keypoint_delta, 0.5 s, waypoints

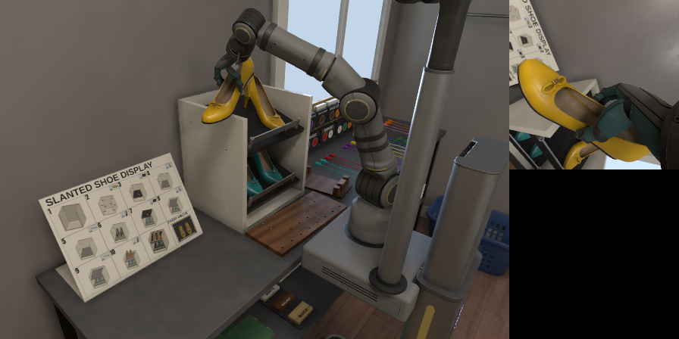R -61 253 1021, 23 90 37, -81 -4 58, 49, tips 14 9 105, 20 72 105, 6 70 105. Base. Camera 773, 1 45 89, 100 -2 0

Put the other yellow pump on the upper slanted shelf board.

R547483636426498563430496478t500525495i499486499m500488497 B500500500
